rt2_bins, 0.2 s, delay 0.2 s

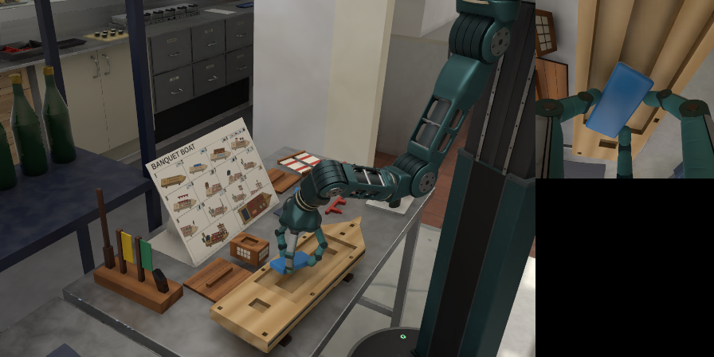R 517 -21 107, 11 10 -99, -21 97 7, 61, tips 0 -43 153, 31 18 151, -31 18 152. Base. Camera 1032 804 831, -41 -78 -46, -89 46 2

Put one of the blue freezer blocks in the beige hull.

0 128 130 122 125 131 136 177 128 128 128 128 128 128 128 128 128 128 128 128
